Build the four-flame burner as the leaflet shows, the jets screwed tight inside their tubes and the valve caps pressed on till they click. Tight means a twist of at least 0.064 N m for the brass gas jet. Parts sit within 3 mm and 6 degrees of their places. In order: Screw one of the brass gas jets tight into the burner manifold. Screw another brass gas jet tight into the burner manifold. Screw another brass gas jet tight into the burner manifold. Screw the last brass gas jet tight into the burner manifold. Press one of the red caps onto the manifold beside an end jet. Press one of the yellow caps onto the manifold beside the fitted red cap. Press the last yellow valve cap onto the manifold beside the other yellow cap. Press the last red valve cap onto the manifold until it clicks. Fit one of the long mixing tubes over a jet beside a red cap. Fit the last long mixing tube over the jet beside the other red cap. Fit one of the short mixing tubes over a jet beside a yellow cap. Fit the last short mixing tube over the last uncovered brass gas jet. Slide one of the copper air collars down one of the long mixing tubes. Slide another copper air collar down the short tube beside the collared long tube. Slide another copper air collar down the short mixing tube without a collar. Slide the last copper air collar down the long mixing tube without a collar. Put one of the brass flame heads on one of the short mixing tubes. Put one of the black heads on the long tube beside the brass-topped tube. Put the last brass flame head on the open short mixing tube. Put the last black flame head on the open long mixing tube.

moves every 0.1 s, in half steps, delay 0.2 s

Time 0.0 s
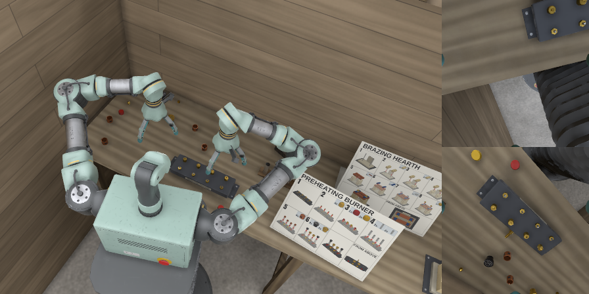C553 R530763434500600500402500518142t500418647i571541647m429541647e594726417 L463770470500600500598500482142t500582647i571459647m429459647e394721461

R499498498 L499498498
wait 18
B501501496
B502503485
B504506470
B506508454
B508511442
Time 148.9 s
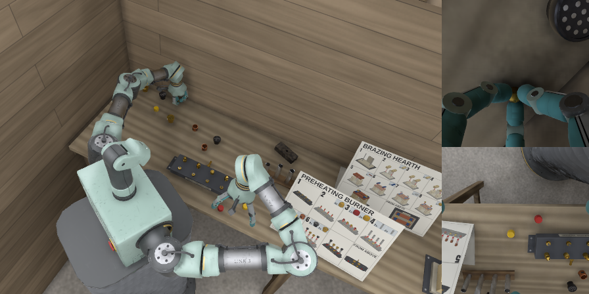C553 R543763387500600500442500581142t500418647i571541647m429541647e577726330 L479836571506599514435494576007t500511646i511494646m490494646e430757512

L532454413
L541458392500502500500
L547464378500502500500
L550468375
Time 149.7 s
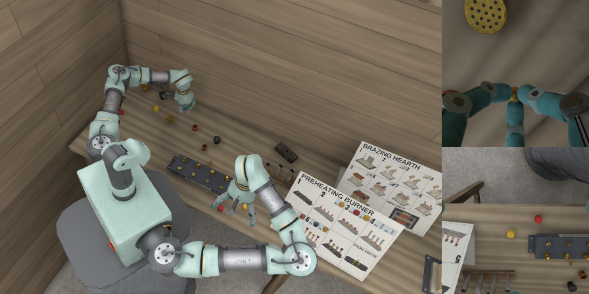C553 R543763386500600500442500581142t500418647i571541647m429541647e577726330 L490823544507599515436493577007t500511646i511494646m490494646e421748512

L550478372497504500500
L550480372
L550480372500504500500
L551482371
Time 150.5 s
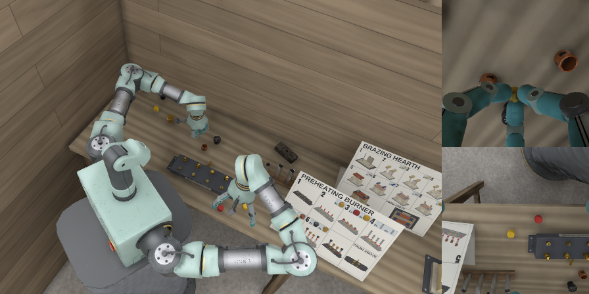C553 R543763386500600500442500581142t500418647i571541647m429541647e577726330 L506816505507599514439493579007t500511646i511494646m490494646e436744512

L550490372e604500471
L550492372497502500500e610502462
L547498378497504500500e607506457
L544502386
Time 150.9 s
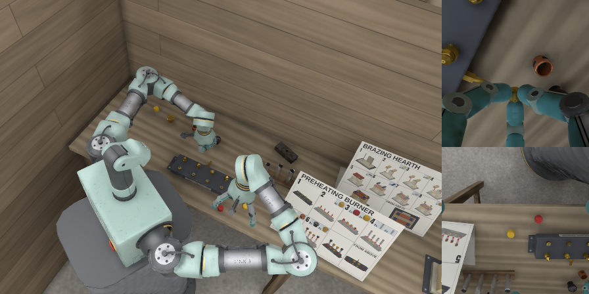C553 R543762386500600500442500581142t500418647i571541647m429541647e577726330 L516815481508599514440493580007t500511646i511494646m491494646e452744508

L535510411
L523514436
L512512465
Li489506493
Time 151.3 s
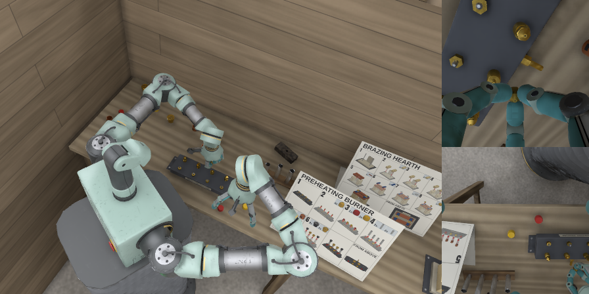C553 R543763386500600500442500581142t500418647i571541647m429541647e577726330 L524815461507599513442493581007t500511646i511494646m491494646e469745501

L499500496
hold
hold
hold
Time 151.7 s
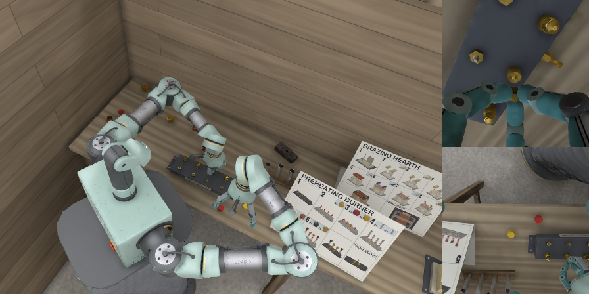C553 R543763386500600500442500581142t500418647i571541647m429541647e577726330 L526817457508599513442494581007t500511646i511494646m490494646e473747499

hold
L497498500
L496498501
L494498503
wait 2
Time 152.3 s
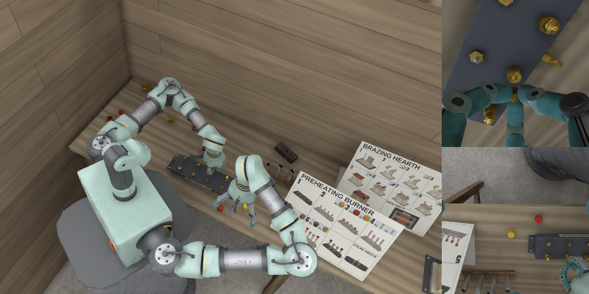C553 R543763386500600500442500581142t500418647i571541647m429541647e577726330 L526817457508599513442494581007t500511646i511494646m490494646e473747499

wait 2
L497500500
L497504500
L496508501
L496510501
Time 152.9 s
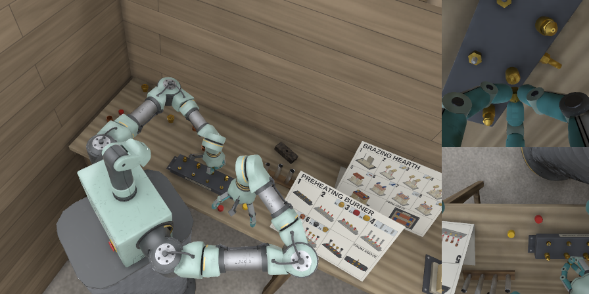C553 R543763386500600500442500581142t500418647i571541647m429541647e577726330 L525817457508599513442494581007t500511646i511494646m490494646e472747499

L496510501
L496510501
L497510500
L497510500
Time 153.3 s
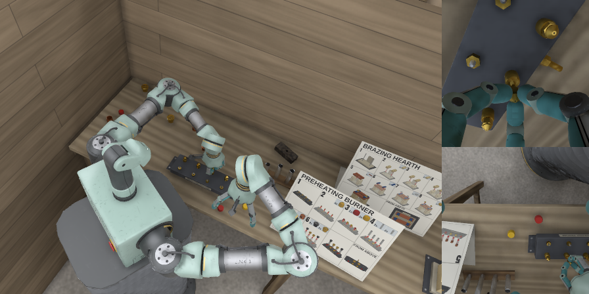C553 R543763386500600500442500581142t500418647i571541647m429541647e577726330 L525819458508599513442494581007t500511646i511494646m490494646e472748499

L497510500
L497508500i490506494m510506494
L497506500501500501500
hold
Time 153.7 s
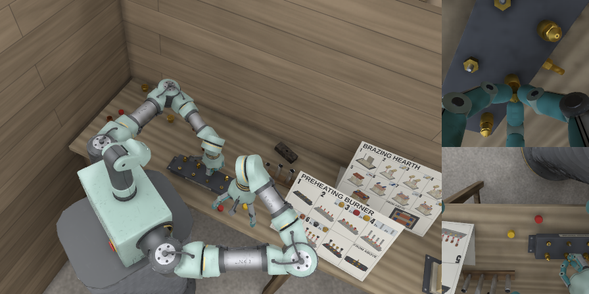C553 R543763386500600500442500581142t500418647i571541647m429541647e577726330 L525821458508599513442494581007t500511646i511494646m490494646e472750499

hold
L497500500
hold
hold
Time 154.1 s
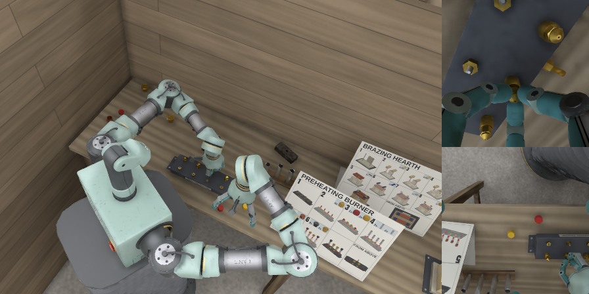C553 R543763386500600500442500581142t500418647i571541647m429541647e577726330 L525822458507599514442493581007t500511646i511494646m490494646e472750499

L496500499500516500500
L496500499500534500500
L496500499500564500500
L494500500500590500500
L496500501500610500500
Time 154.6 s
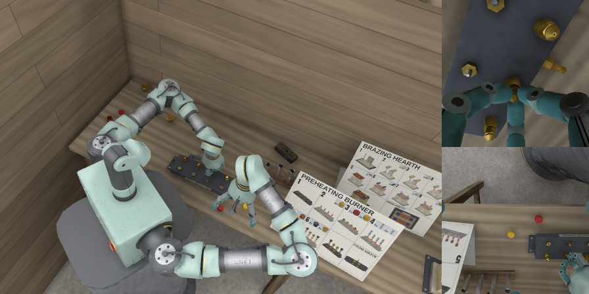C553 R543763386500600500442500581142t500418647i571541647m429541647e577726330 L525822458509599513451493587007t500511646i511494646m490495646e472750499

L496500501500618500500
Re500502500 L496500501500618500500e476476513
L496500501500618500500
L497500503500618500500i491507495m511504494
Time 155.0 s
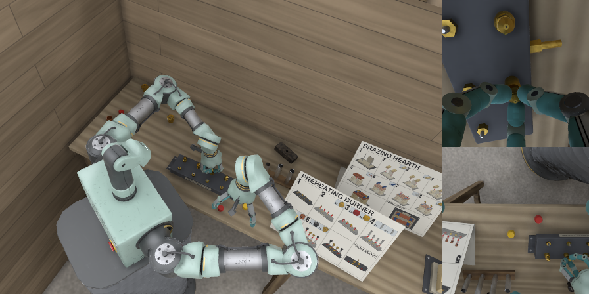C553 R543763386500600500442500581142t500418647i571541647m429541647e577726330 L525822458514599506509493599007t500511646i510493645m490495646e468747502

L499500501500620500500
L499500501500620500500
L499500501500618500500
L499500501500618500500
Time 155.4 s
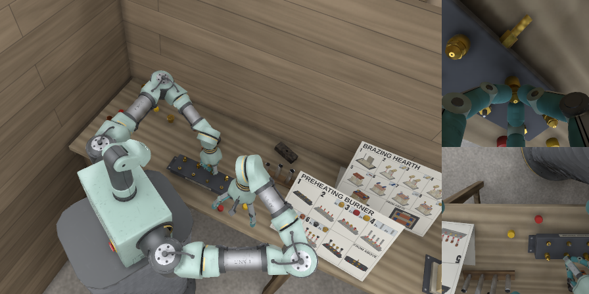C553 R543763386500600500442500581142t500418647i571541647m429541647e577726330 L525822458514599496570493571007t500511646i511493646m490495646e465743503

L499500501500618500500
L499500501499618501500
L500500500499618501500
L500500500500618500500e532480481
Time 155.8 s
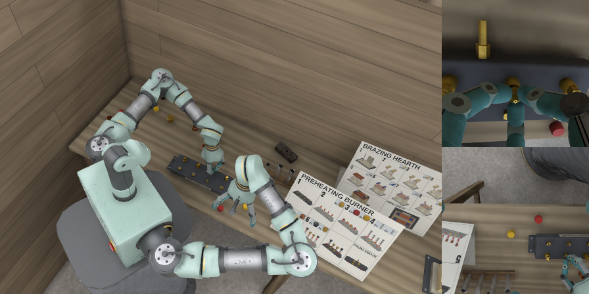C553 R543763386500600500442500581142t500418647i571541647m429541647e577726330 L525822458509599488598493519007t500511646i511494646m490495646e465740503

L500500500500618500500
L500500500500620500500
L500500500500620500500
L501500499500618500500
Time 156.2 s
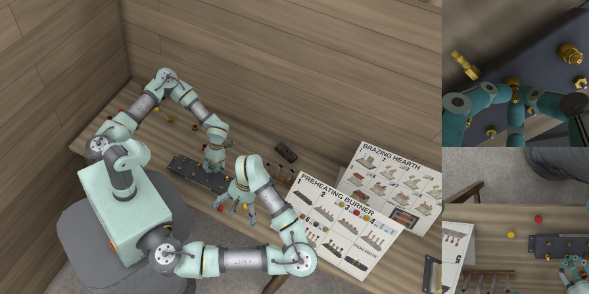C553 R543763386500600500442500581142t500418647i571541647m429541647e577726330 L525822458498599485584493446007t500511646i511494646m490495646e469736501

L500500497500618500500
L500500497500618500500i492508495m512503495
L500500497500618500500
L500500497501618499500
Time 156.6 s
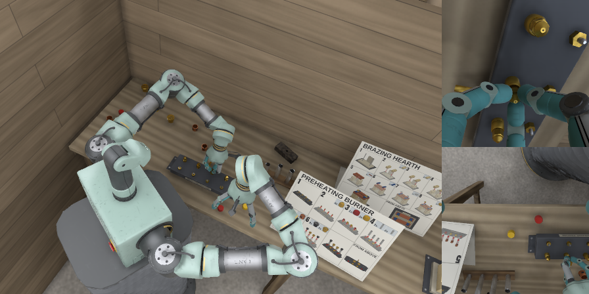C553 R543763386500600500442500581142t500418647i571541647m429541647e577726330 L525822458490599488539493408007t500511646i511494646m490495646e475733496

L497500497501618496500
L497500497501620493500
L497500497498620490500
L497500497497618489500i490506495m510505495
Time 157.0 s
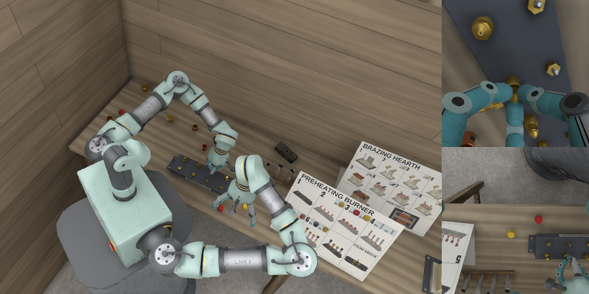C553 R543763386500600500442500581142t500418647i571541647m429541647e577726330 L525822458486599499464494407007t500511646i511495646m491494646e481730492

L496500499496618487500
L496500499494618489500
L496502499493618490500
L497502500490618493500
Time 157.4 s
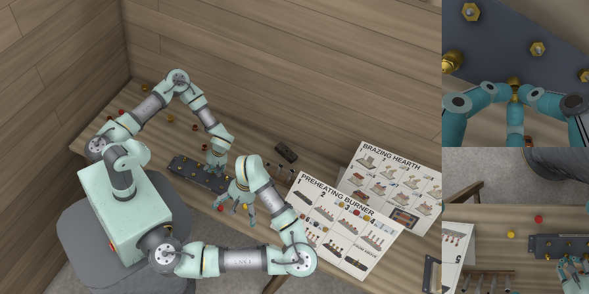C553 R543763386500600500442500581142t500418647i571541647m429541647e577726330 L525822458494600504413496451007t500511646i511494646m490494647e481727491

L497502500490612496500t500494497i493505496m508504496
L497502500493580496500t500498499i498502499m503501499
Lt500501500i501500500m499500500
L497500497499510499500t500502500i502499500m498499500
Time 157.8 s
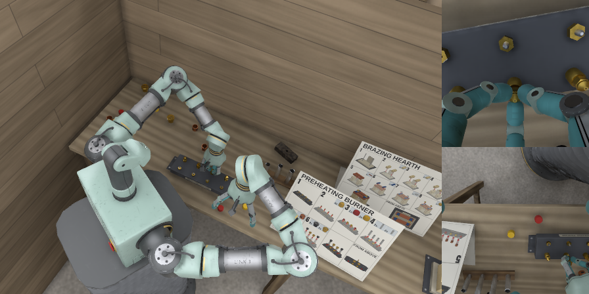C553 R543763386500600500442500581142t500418647i571541647m429541647e577726330 L525822458499600502400499508007t500511646i511494646m490494647e478725493

L497500497500490500500t500503500i503498500m497498500
L499500499500448500500t500504500i503498500m497498500
L499498499500406500500m497498500
L499498499500370500500m497498500e497514506
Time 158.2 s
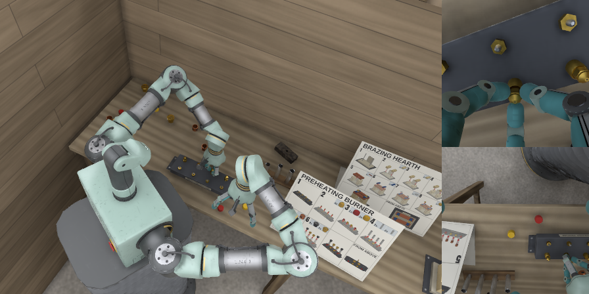C553 R543763386500600500442500581142t500418647i571541647m429541647e577726330 L525822458500600500403500523014t500515646i514492646m487493647e477725493

L497498500500358500500t500501500
L497498500500354500500t500501500
L497498500500354500500
L497498500500352500500
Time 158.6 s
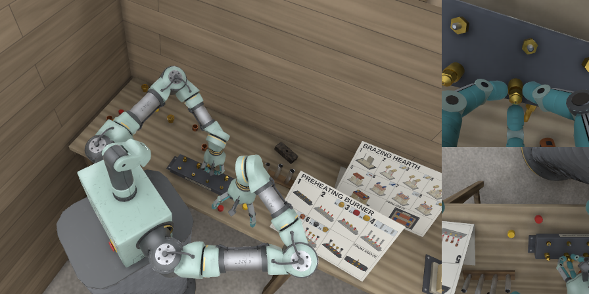C553 R543763386500600500442500581142t500418647i571541647m429541647e577726330 L525822458500600501411500454019t500517646i515491646m484491647e477727494

L497498500500352500500
L497498500500352500500
L499498499501354499500
L499498499501354499500
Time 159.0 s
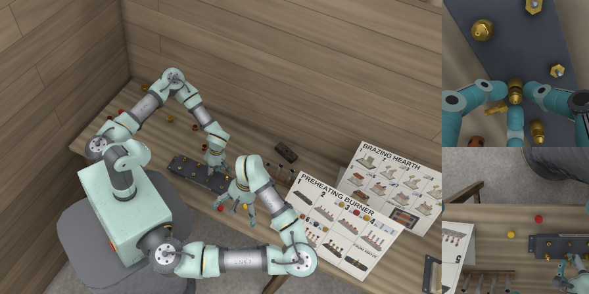C553 R543763386500600500442500581142t500418647i571541647m429541647e577726330 L525822458499600500476500403020t500518646i515491647m484491647e476730496

L497498497500354500500
L499498499500354500500
L497498500500352500500
L497498500501352499500
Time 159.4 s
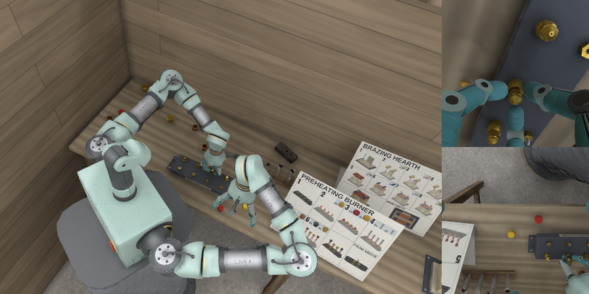C553 R543763386500600500442500581142t500418647i571541647m429541647e577726330 L525822458499600500557500418020t500518646i515491647m484491647e474735497

L496498499500352500500
L497498497500354500500
L497498500500354500500
L497498500500354500500
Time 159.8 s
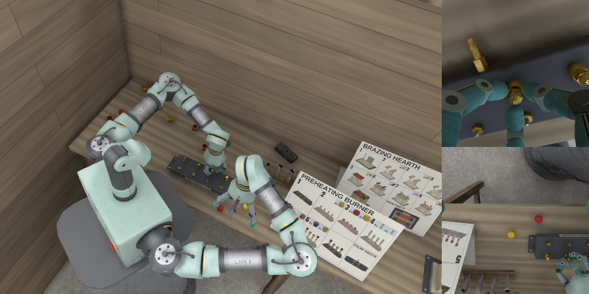C553 R543763386500600500442500581142t500418647i571541647m429541647e577726330 L525822458500600500599500489020t500518646i515491647m484491647e472740499

L497498500500360500500t500496500i496502500m504502500
L499498499500398500500m505503500
L499498499500442500500t500496500i496502500
Lt500496500i495502500m505503500
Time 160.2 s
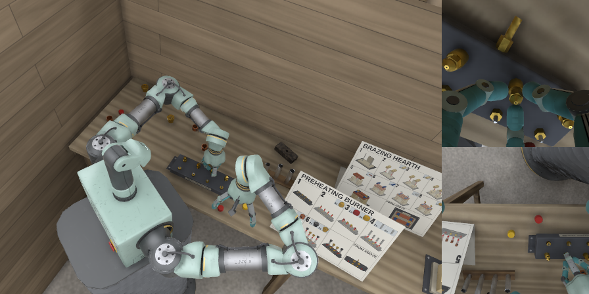C553 R543763386500600500442500581142t500418647i571541647m429541647e577726330 L525822458500600499581500558018t500517646i515492647m485491647e471746500

L499498499500492500500t500495500i495502500m505503500
L499498499500496500500t500499499i497502498m503502498
L497500500500496500500t500496497i493504495m507504495
Lt500492495i489506492m511507492
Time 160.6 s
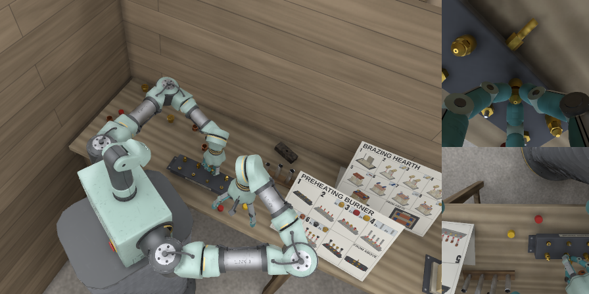C553 R543763386500600500442500581142t500418647i571541647m429541647e577726330 L525822458500600499563501578010t500513647i511493648m489493648e470748500

L497498500i489506494
hold
hold
L499496499501546499500
L499496499501594499500
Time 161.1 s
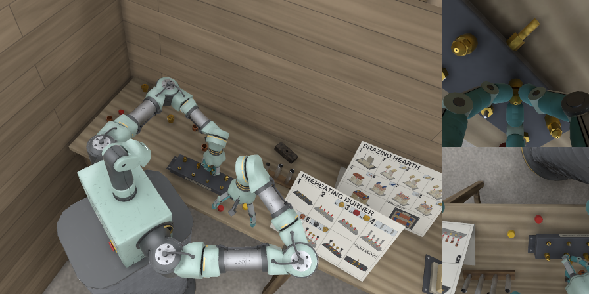C553 R543763386500600500442500581142t500418647i571541647m429541647e577726330 L525823458500600499562501578008t500513646i511494646m490494646e470748500

L499496499500634500500
L499496499500646500500e515458490
L499498499500650500500
L499498499500650500500
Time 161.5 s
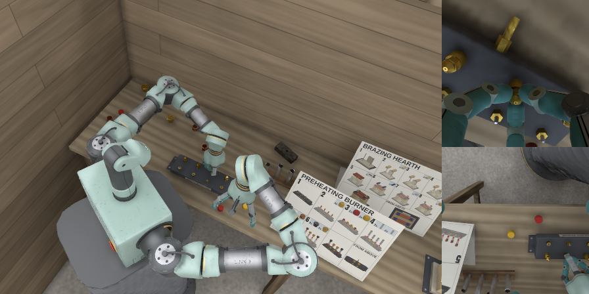C553 R543763386500600500442500581142t500418647i571541647m429541647e577726330 L525823458500600500588500547008t500513646i510494646m489495646e471745500

L499498499500650500500
L499496499500650500500
L499496499500650500500
L499498499499650499500
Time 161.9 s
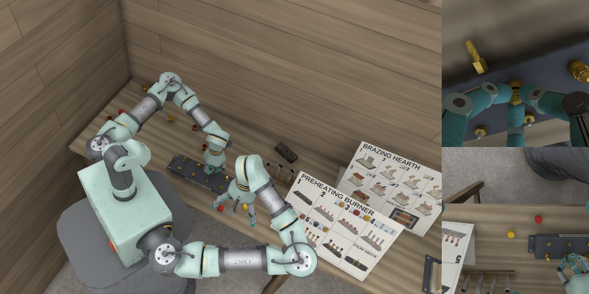C553 R543763386500600500442500581142t500418647i571541647m429541647e577726330 L525823458499600500593501464008t500512646i510494646m489495646e473739498

L499498499499650499500
L499498499500650500500
L496498499500650500500i491507494m511505494
L496498499500648500500
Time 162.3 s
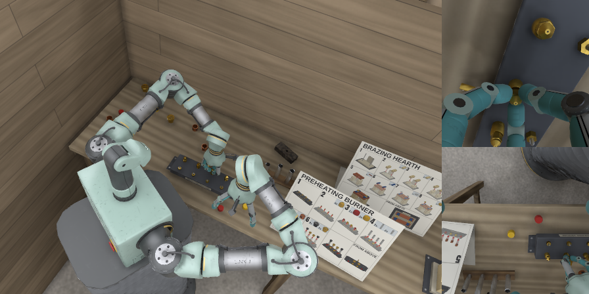C553 R543763386500600500442500581142t500418647i571541647m429541647e577726330 L525823458500600500533500406008t500512646i510494646m489494646e474734497

L496498499500648500500
L497498500500648500500
L497498500500650500500
L497496500500650500500
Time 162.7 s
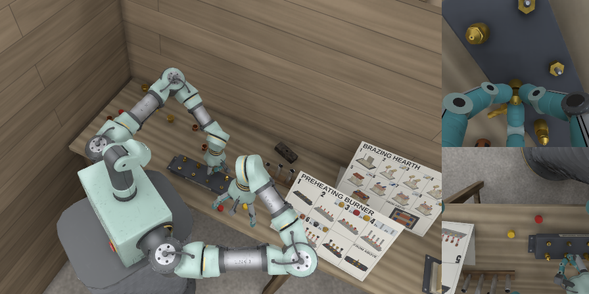C553 R543763386500600500442500581142t500418647i571541647m429541647e577726330 L525823458500600500450500414008t500512646i510494646m489494646e476730496

L497496500500650500500
L497498500500642500500t500494498i493506496m508504496
L497498500500600500500t500498499i498502499m503501499
Lt500501500i501500500m499500500
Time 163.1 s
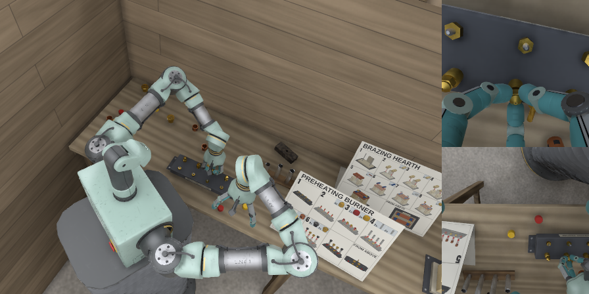C553 R543763386500600500442500581142t500418647i571541647m429541647e577726330 L525823458500600500402500482008t500512646i510494646m489494646e477726494

L497498500500514500500t500502500i502499500m498499500
L497498500500492500500t500503500i502498500m497498500
L499498499500448500500t500503500i502499500
L499498499500402500500t500502500m498499500
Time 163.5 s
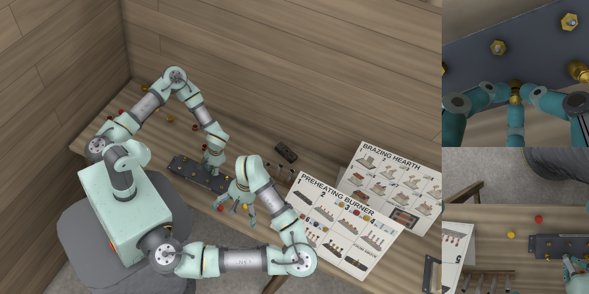C553 R543763386500600500442500581142t500418647i571541647m429541647e577726330 L525823458500600500403500526012t500514646i512493647m488494647e477725493

L497498497500366500500i502499500m498499500
L497496500500352500500t500501500i502499500
L497496500500350500500m499499500e494516509
L497498500500348500500t500501500
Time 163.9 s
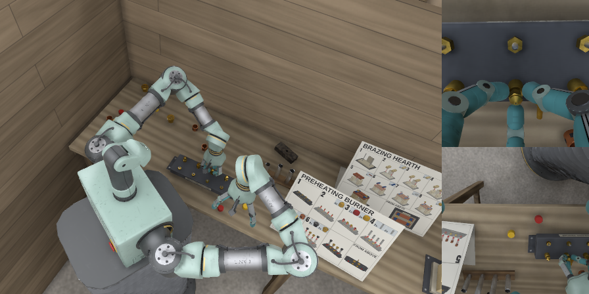C553 R543763386500600500442500581142t500418647i571541647m429541647e577726330 L525823458500600500402500482017t500517646i514492647m486492647e477727494

L497498500500350500500
L499498499500348500500
L497498500500350500500
L499496499501348499500
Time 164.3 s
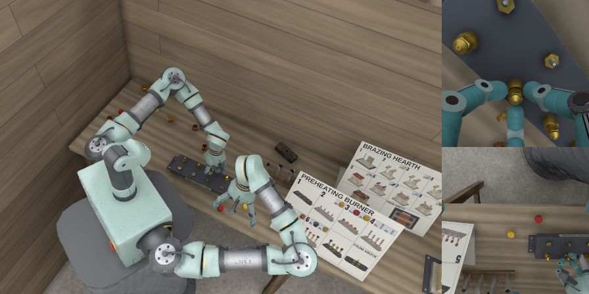C553 R543763386500600500442500581142t500418647i571541647m429541647e577726330 L525823458500600500441500419019t500518646i515491647m485491647e476729495

L496498499500350500500
L496498499500348500500
L497498500500350500500
L497498500500348500500
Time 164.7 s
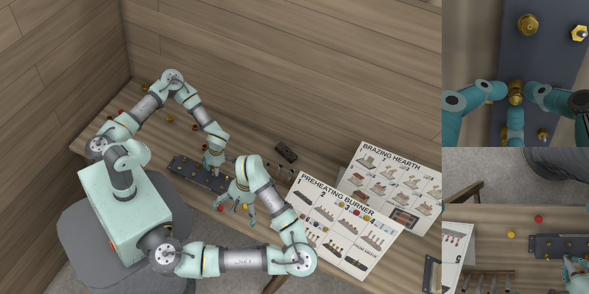C553 R543763386500600500442500581142t500418647i571541647m429541647e577726330 L525823458500600500524500403019t500518646i515491647m485491647e475734497

L499496499500350500500
L499498499500348500500
L499496499500350500500
L497498500501348501500
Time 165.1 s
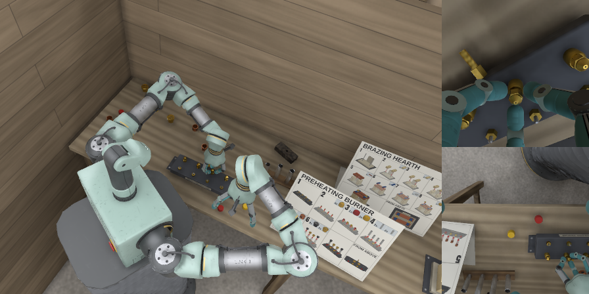C553 R543763386500600500442500581142t500418647i571541647m429541647e577726330 L525823458500600499594500466019t500518646i515491647m485491647e473739499

L497498500500348500500
L497498500500348500500
L499498499500350500500
L499498499500350500500e497532500
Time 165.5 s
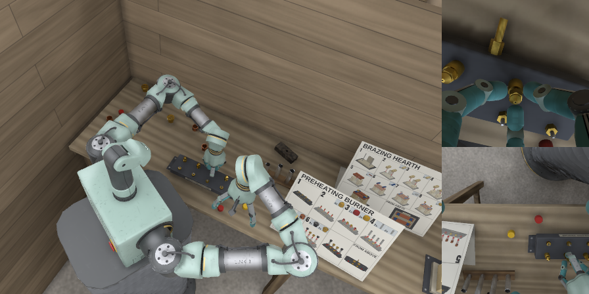C553 R543763386500600500442500581142t500418647i571541647m429541647e577726330 L525823458500600500586500550019t500518646i515491647m485491647e471745500

L499498499500350500500
L497496500500356500500t500497500i496502500m504502500
L496498499500396500500t500496500
L497496500500440500500t500496500i496503500m504503500
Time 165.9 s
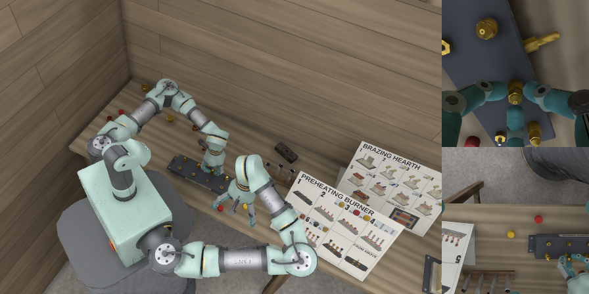C553 R543763386500600500442500581142t500418647i571541647m429541647e577726330 L525823458500600500528500596019t500518646i515491647m485491647e470751501

L499498499t500496500i496503500m505503500
L499498499500492500500t500496500i495503500m501500500
L499498499500496500500t500499500i498501499m502501499
L497498500500496500500t500497498i494503496m506504496
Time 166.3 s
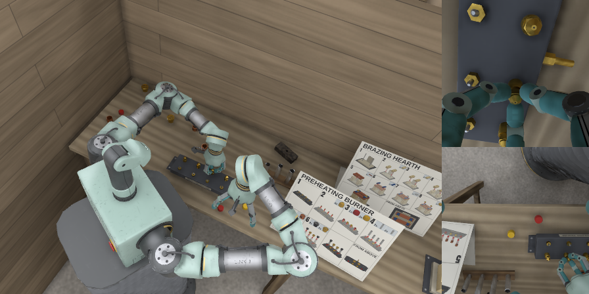C553 R543763386500600500442500581142t500418647i571541647m429541647e577726330 L525822458500600500470500596011t500514646i512493647m488493647e469754501

L497498500500496500500t500493496i490505494m510507494
Lt500494497i492504495m508505495
hold
Lm508505496
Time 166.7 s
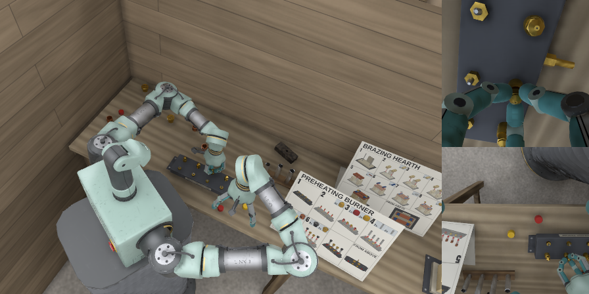C553 R543763386500600500442500581142t500418647i571541647m429541647e577726330 L525823458500600500468500595009t500513646i511494647m489494647e469755501

Li492504496
hold
L499498499500526500500i491505495m509506495
L499498499500574500500t500494497
L499498499500618500500
L497496500500644500500i491505495
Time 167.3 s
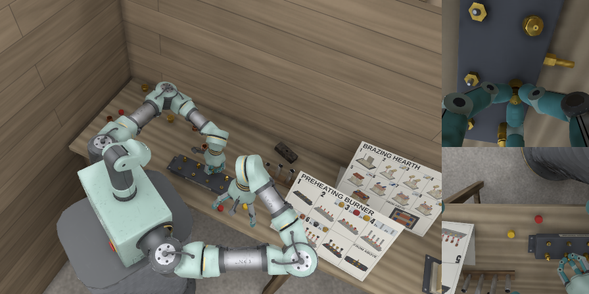C553 R543763386500600500442500581142t500418647i571541647m429541647e577726330 L525823458500600500470500595009t500512646i511494646m489494647e469755501

L497498500500652500500t500493496i490506494m511506494
L499498499500654500500
L499498499500654500500
L499496499499652499500
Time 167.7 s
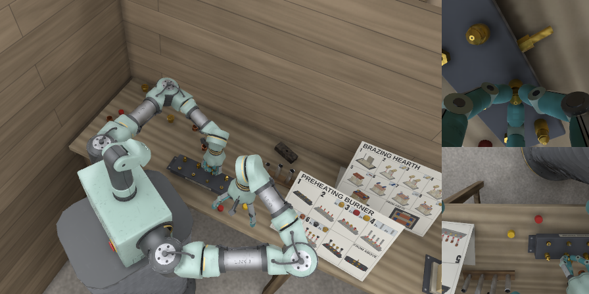C553 R543763386500600500442500581142t500418647i571541647m429541647e577726330 L525823458500600500541500591008t500512646i510494646m489494647e470749500

L499496499499652499500
L499496499499654499500
L499496499501654499500
L499498499501654499500
